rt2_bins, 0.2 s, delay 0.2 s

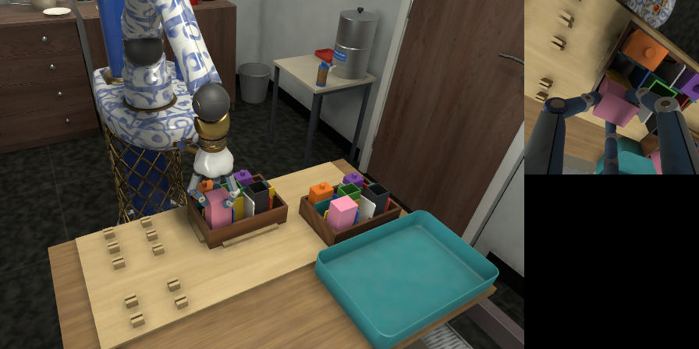R 505 17 145, 0 2 -100, -1 100 2, 43, tips 0 -26 146, 27 14 147, -27 14 146. Base. Camera 1154 -259 758, -67 42 -61, 49 87 6

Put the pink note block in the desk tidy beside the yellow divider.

0 128 128 124 128 128 128 205 128 127 128 128 128 128 127 129 129 128 128 128
